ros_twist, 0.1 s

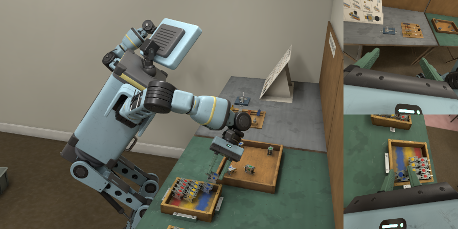R 424 -566 96, -43 -54 -73, -90 19 38, 35. L 253 513 302, 72 -41 -56, -50 -86 -1, 110. Base. Camera 307 -1694 791, -3 92 -38, 100 3 -1

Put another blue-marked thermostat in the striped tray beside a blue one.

right_twist: {linear: {x: -0.026, y: -0.045, z: -0.022}, angular: {x: 0.02, y: 0.09, z: -0.18}}
right_gripper: {position: 0.025}
left_twist: {linear: {x: 0.000, y: 0.000, z: 0.000}, angular: {x: 0.00, y: 0.00, z: 0.00}}
left_gripper: {position: 0.110}
cmd_vel: {linear: {x: 0.000, y: 0.000}, angular: {z: 0.00}}
